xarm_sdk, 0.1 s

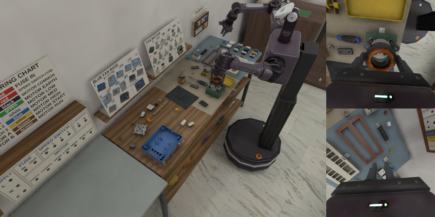R 513 -473 237, 30 -16 -94, 66 -68 32, 22. L 427 38 133, 0 0 -100, -96 28 0, 88. Base. Camera 217 1475 1440, 29 -59 -76, -92 -38 -6
right.set_servo_cartesian([513.2, -472.8, 237.3, 161.0, -5.6, 46.1])
right.set_gripper_position(172)
left.set_servo_cartesian([427.5, 37.7, 132.7, -179.8, 0.0, -106.0])
left.set_gripper_position(679)
base.move(0.0, 0.0, 0.0)

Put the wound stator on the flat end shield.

right.set_servo_cartesian([513.0, -472.9, 237.4, 161.0, -5.6, 46.1])
left.set_servo_cartesian([426.8, 37.7, 117.1, -179.8, -0.1, -105.9])
left.set_gripper_position(601)
base.move(0.0, 0.1, 0.0)
